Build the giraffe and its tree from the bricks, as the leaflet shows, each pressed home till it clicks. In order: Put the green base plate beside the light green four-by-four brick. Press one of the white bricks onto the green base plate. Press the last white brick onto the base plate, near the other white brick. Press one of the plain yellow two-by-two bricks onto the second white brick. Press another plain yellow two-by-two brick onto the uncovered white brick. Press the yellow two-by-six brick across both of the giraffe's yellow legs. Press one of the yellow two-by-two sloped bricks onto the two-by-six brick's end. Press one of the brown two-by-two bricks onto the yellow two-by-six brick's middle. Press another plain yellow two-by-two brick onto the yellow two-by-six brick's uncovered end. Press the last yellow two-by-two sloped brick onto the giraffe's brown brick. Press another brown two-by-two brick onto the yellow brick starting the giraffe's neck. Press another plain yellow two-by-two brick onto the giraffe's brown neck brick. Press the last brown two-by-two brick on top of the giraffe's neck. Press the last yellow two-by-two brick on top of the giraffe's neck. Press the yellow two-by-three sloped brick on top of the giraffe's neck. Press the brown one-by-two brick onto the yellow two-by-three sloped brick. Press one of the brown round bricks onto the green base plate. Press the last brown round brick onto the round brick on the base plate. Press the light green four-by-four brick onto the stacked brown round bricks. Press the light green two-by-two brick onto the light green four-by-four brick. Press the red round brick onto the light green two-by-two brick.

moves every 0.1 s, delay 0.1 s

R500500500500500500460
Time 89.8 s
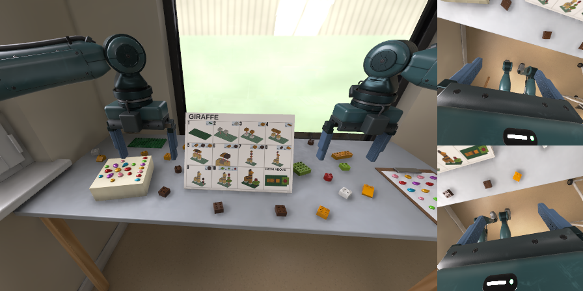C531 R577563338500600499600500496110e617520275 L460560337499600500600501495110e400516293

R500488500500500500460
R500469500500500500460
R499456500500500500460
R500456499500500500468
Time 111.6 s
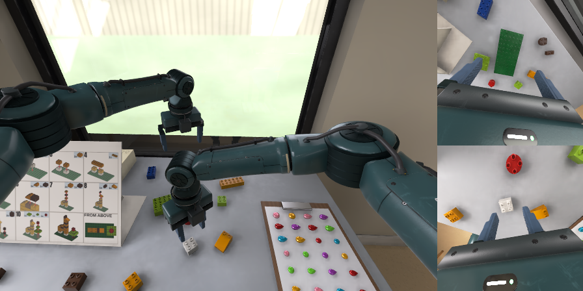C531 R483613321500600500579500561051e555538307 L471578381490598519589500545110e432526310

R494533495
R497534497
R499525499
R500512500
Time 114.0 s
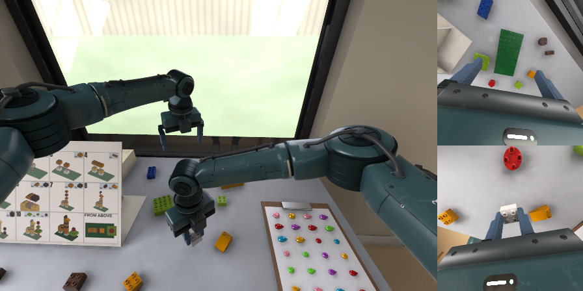C531 R486615320500600501580500560030e558539307 L471579381490598519589500545110e432526310

R567492518
R568496518500503499500e555493486
R568496518500503499500e553494482
R567496517500503499500e550497479
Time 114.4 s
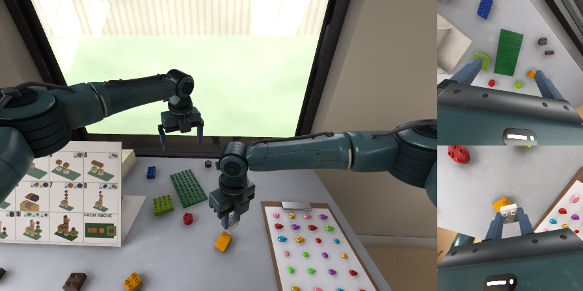C531 R509611326499600500582501557030e582535303 L471578381490598519589500545110e432526310

R569497517e546498477
R568497518500503499500e540497476
R568496518500503500500e538499474
R568496518500503500500e533502475
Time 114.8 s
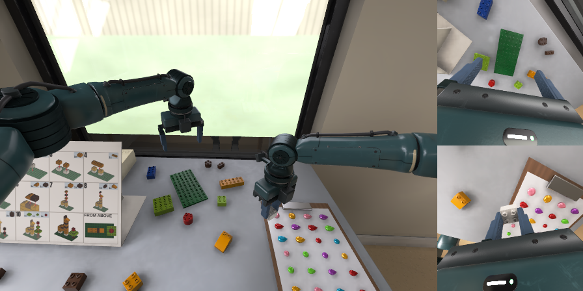C531 R541609335500600500585500553030e601534294 L471578381490598519589500545110e432526310

R569496517500503499500e528501476
R568496517500503499500
R567496517500503499500
R568497518
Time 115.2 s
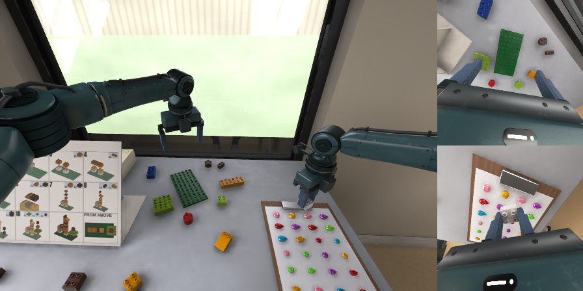C531 R569607343500600500587500550030e614535284 L471578381490598519589500545110e432526309

R564497516500502500500e509502491
R554497514500502500500
R538497510500502499500
R517499504
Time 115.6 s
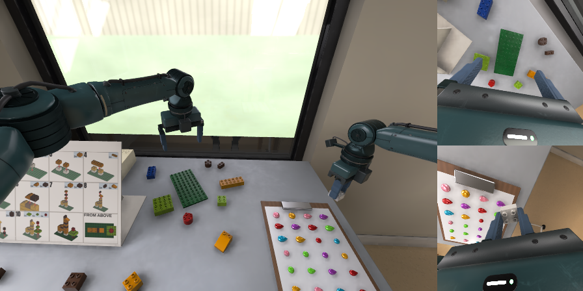C531 R596606350499600500588501547030e618536279 L471578381490598519589500545110e432526309

R504500501
hold
hold
hold
B500502500
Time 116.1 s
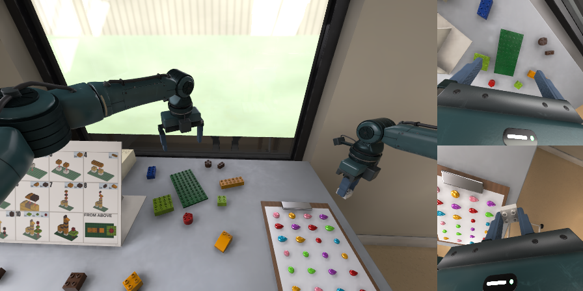C531 R600605351500600500589500546030e618537279 L471578381490598519589500545110e432526309

B501505500
B502508500
B502511500
B502514500
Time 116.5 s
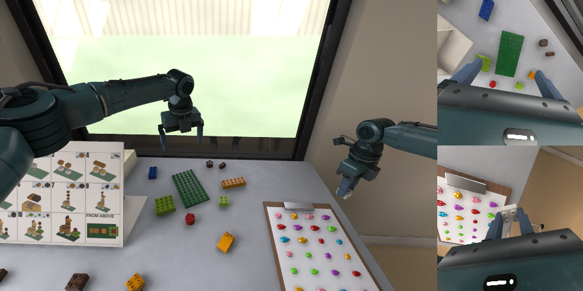C531 R600605351500600500589500546030e619537279 L471578381490598519589500545110e432526309

B503516500
B504518500
B504520500
B504523500
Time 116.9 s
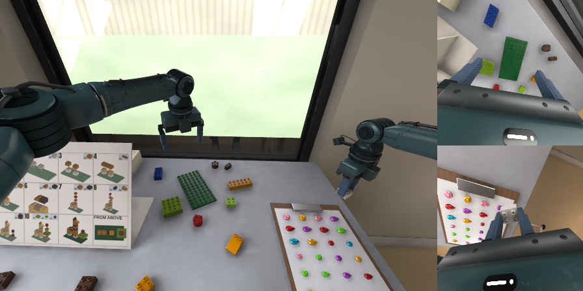C531 R600605351500600500589500546030e619537279 L471578381490598519589500545110e433526309

B505526500
B506527500
B506529500
B506531501
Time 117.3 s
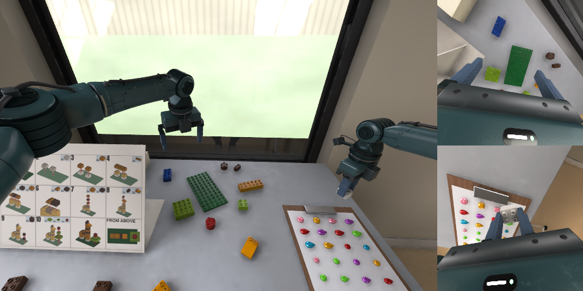C531 R600605351500600500589500546030e618537279 L471578381490598519589500545110e432526310

B506533501
B506534500
B507536500
B507538500
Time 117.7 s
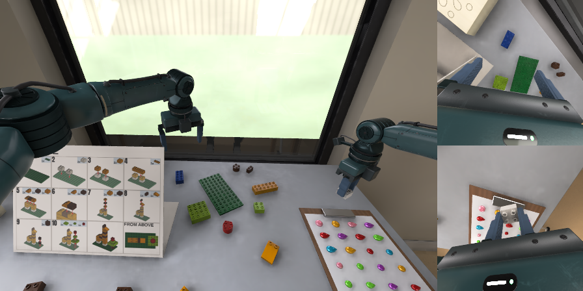C531 R600605351500600500589500546030e620537279 L471578381490598519589500545110e434526309

B508539500
B508540500
B508540500
B507540500
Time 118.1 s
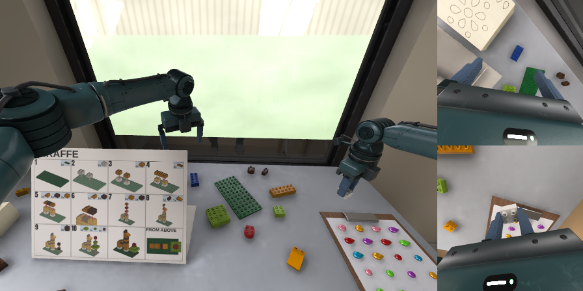C531 R600605351500600500589500546030e620537278 L471578381490598519589500545110e434526309

B508541500
B508541500
B508542500
B508542501
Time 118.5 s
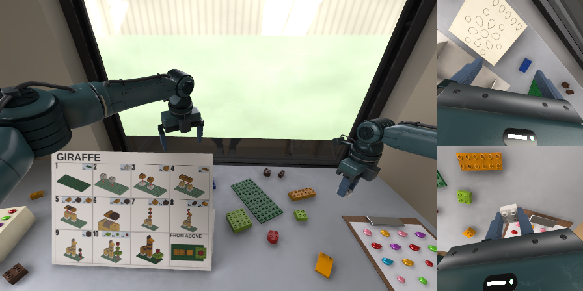C531 R600605351500600500589500546030e620537278 L471578381490598519589500545110e434526309

B508541501
B508541500
B508540500
B507539500
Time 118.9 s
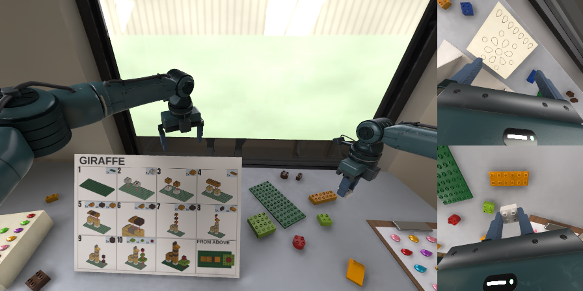C531 R600605351500600500589500546030e620537278 L471578381490598519589500545110e434526309

B507538500
B507537500
B507535500
B507534500
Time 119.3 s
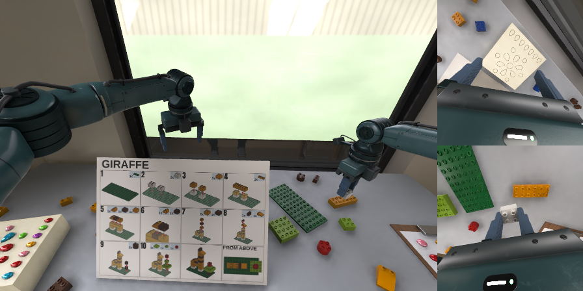C531 R600605351500600500589500546030e620537278 L471578381490598519589500545110e434526309

B506533500
B506531500
B506529501
B506527501
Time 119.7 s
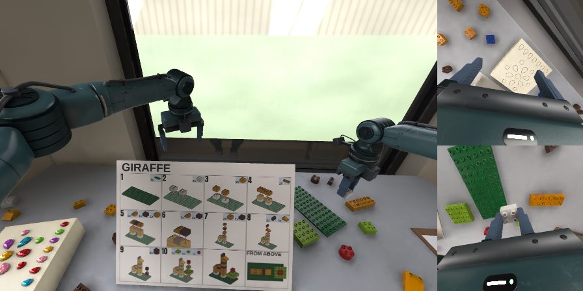C531 R600605351500600500589500546030e620537279 L471578381490598519589500545110e433526309

B505525500
B504523500
B504521500
B503518500
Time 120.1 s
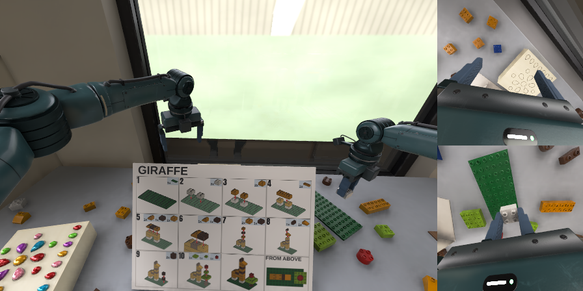C531 R600605351500600500589500546030e619537279 L471578381490598519589500545110e433526309

B503516500
B502513500
B502510500
B502508500
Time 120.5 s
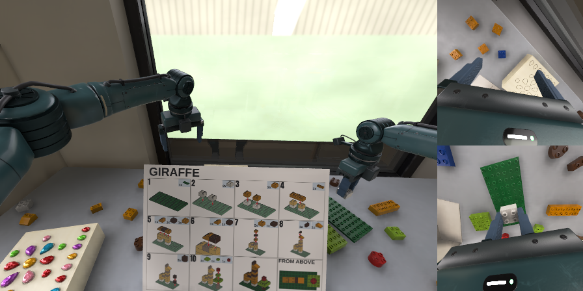C531 R600605351500600500589500546030e619537279 L471578381490598519589500545110e432526309

B501505500
hold
hold
hold
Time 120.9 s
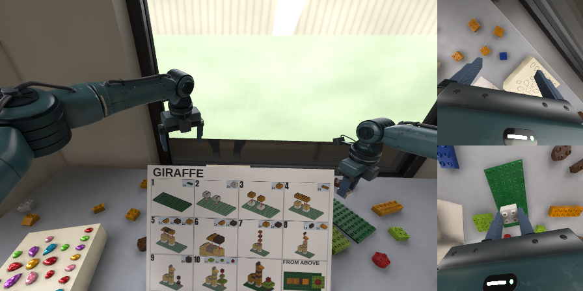C531 R600605351500600500589500546030e618537279 L471578381490598519589500545110e432526310

hold
hold
hold
R507514497500501500500
R513526494
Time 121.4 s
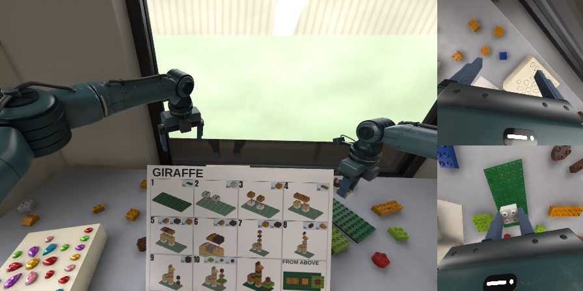C531 R600606351500600500589500546030e618537279 L471578381490598519589500545110e432526310

R511522495500501500500
hold
hold
hold
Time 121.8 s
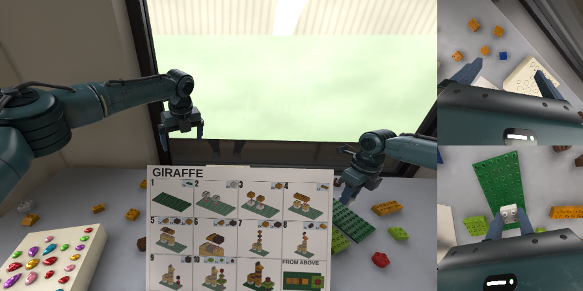C531 R604613349500600500589500545030e620540278 L471578381490598519589500545110e432526310

R495509501500499500500
R491517501
R493522501500499500500
R497521500
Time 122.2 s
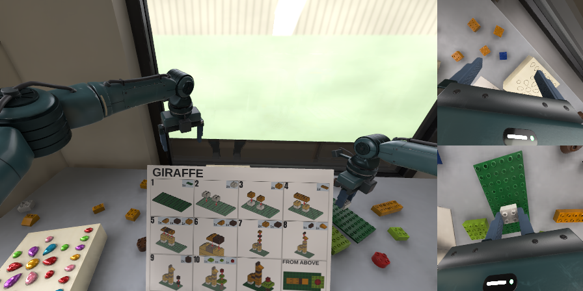C531 R601617349500600500589500546030e619541279 L471578381490598519589500545110e432526309

R500516500
R500510500
R500506500
R500506500
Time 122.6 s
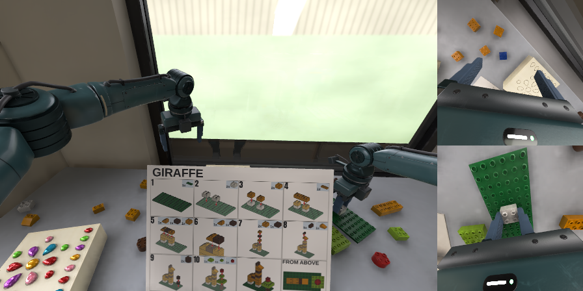C531 R601623349500600500589500546030e618544280 L471578381490598519589500545110e432526309

R500508500
R500511500
R500515500e497502503
R500516500
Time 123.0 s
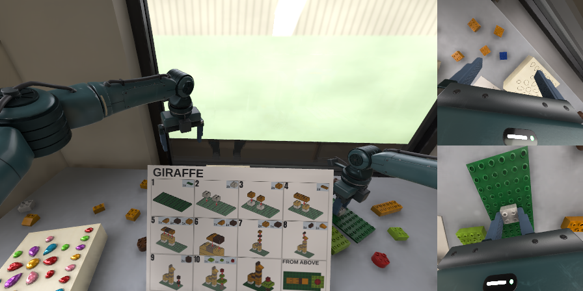C531 R601625350500600500589500546030e618546281 L471578381490598519589500545110e432526310

hold
R500515499
R500509499
R500503499
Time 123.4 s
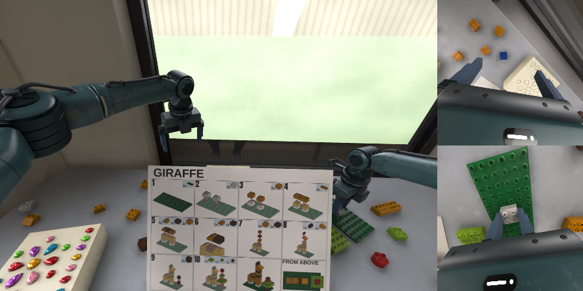C531 R601625350500600501589500546030e617545281 L471579381490598520589500545110e432526310

R500501499
hold
hold
hold
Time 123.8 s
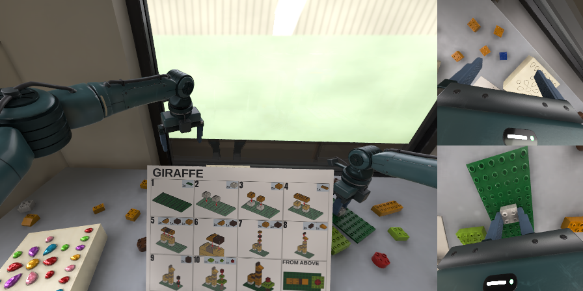C531 R601625350500600500589500546030e618545280 L471578381490598519589500545110e432526310

R500501500499500500521 L500500500500500500460
L500500500500500500460
L500500500500500500460
L500500500500500500460
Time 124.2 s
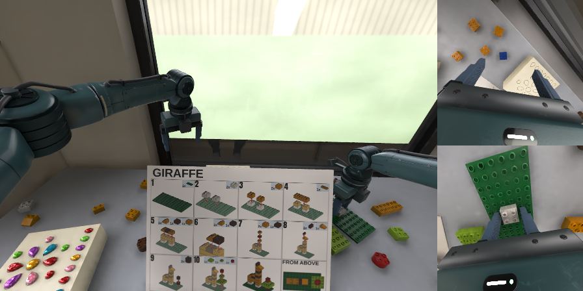C531 R601626350500600500589500546045e617545280 L471579381490598519589500545094e432526309

L500500500500500500462
hold
hold
hold
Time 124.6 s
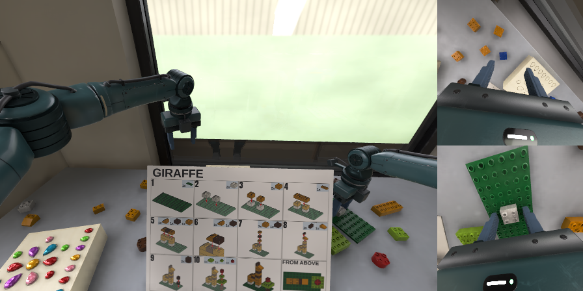C531 R601626350500600500589500546051e617545281 L471578381490598519589500545058e432526309

hold
hold
R500497500 L497501499
R500485500 L481505495501500501500
R500470500 L461509491503501501500
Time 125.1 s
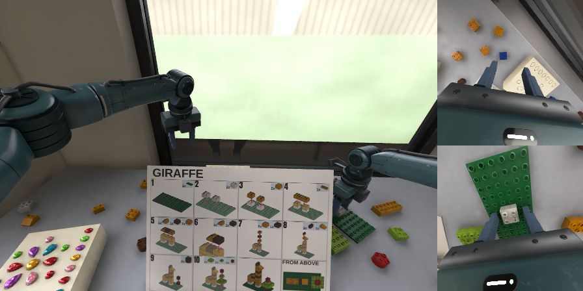C531 R601625350500600500589500546051e617545280 L471579381490598519589500545052e431526309

R499457500 L447512487504501502500
R499454500 L440513484504501502500e444501477
R500470499e502486496 L439514483504501502500e446502473
R500489499 L438514484504501502500e450505471
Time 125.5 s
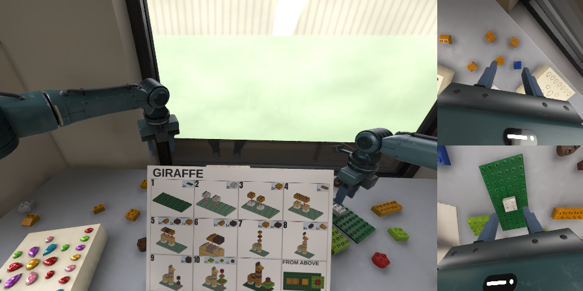C531 R601609350500600500589500546051e619539278 L451583376488596524590500544052e411526303

L438515484504501502500e454508469
L438515484504501503500e458509466
L438514484504501503500e463510466
L438513484504501502500e465512463
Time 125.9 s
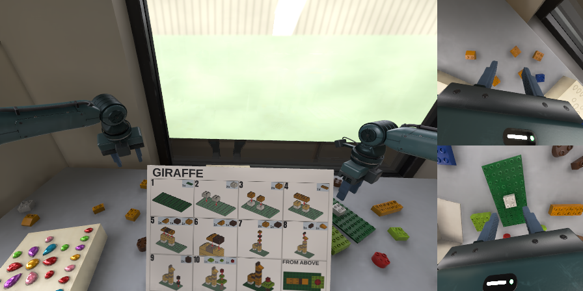C531 R601606349500600500589500546051e619537278 L425589369486594531591500542052e391529290

L437514484505501502500e468513461
L438515484505501502500e473512462
L438514484504501503500
L438513484504501503500
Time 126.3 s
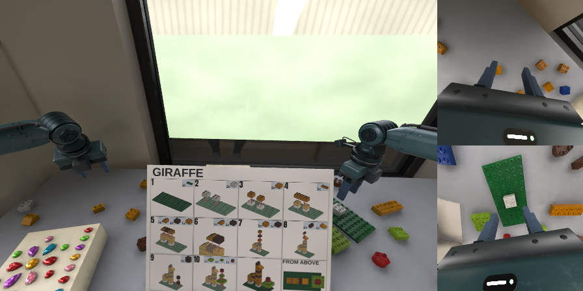C531 R601606349500600500589500546051e619537278 L398595363484591537591499541052e377534274

L437514483504500502500
L438514484505500502500
L437515484505501503500
L438514484504501503500
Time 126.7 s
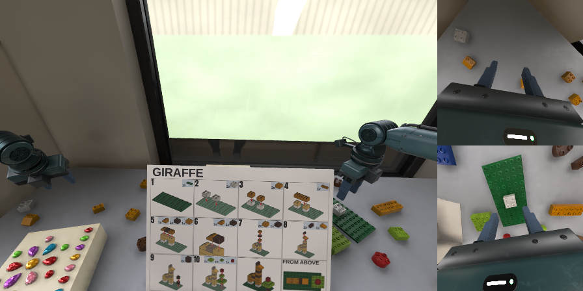C531 R601606349500600500589500546051e619537278 L372601356482588543592500540052e370540259

L438514483504501502500
L439514484505501502500
L448515486504501502500
L459515489503501502500
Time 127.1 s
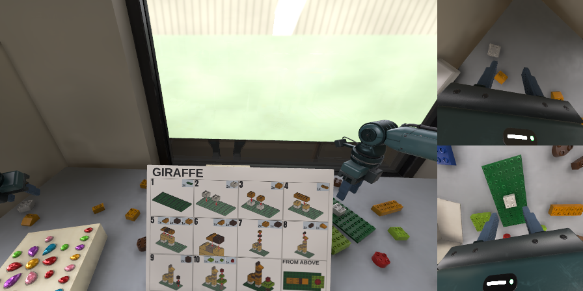C531 R601606349500600500589500546051e619537278 L346607350480585549592500538052e368543250

L477510494
hold
hold
hold
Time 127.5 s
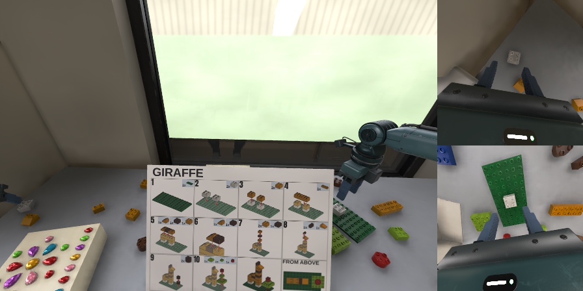C531 R601606349500600500589500546051e619537278 L335611347479583552593500537052e368544249

L500500500
hold
L501505505
L502515515e504498521
L501521520e506499530
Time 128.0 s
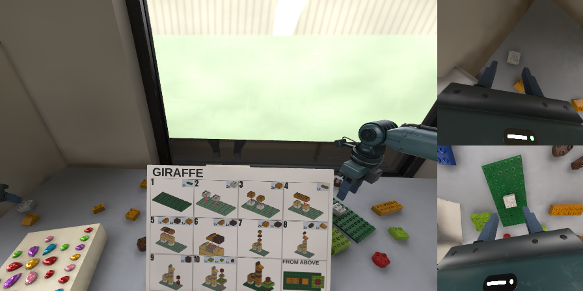C531 R601606349500600500589500546051e619537278 L335612348479583552593500537052e368544250

L498522518e508501530
L495520514e509506525
L494520513
L496516510
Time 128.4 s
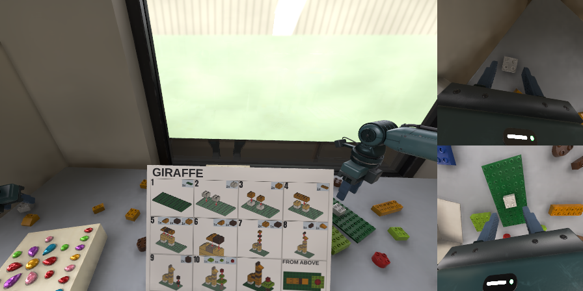C531 R601606349500600500589500546051e619537278 L335621355479583552593500537052e371545262

L498508505
hold
hold
hold
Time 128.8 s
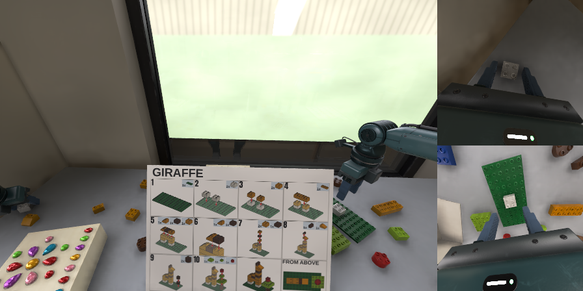C531 R601606349500600500589500546051e619537278 L334625358479583552593500537052e373548267

L500500500500500500460
L500500500500500500460
L500500500500500500460
L500500500500500500460
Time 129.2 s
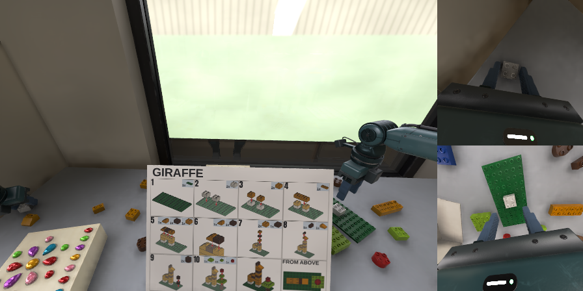C531 R601606349500600500589500546051e619537278 L334625358479583552593500537040e373548266

hold
hold
L502492495
L506478486
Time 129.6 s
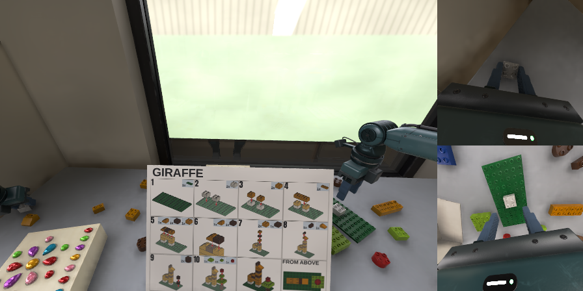C531 R601606349500600500589500546051e619537278 L334625357479583552593500537030e373548266

L511463485
L515452494
L526453506
L542461514500499500500
